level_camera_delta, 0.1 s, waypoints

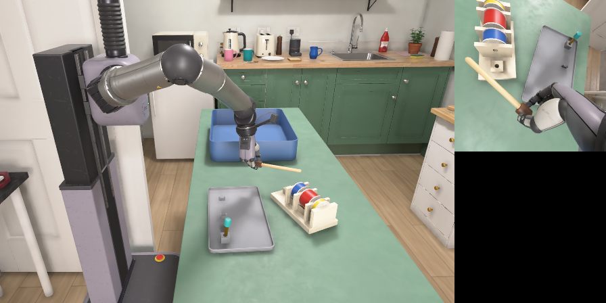R 97 488 942, 38 79 48, -30 60 -74, 7, tips 13 26 104, 13 54 105, 5 38 53, -8 35 47. Base. Camera 583, 0 43 90, 100 1 0

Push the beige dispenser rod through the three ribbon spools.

R514503520499524504493t503525489i505475489m500500500r500500500 B500500500
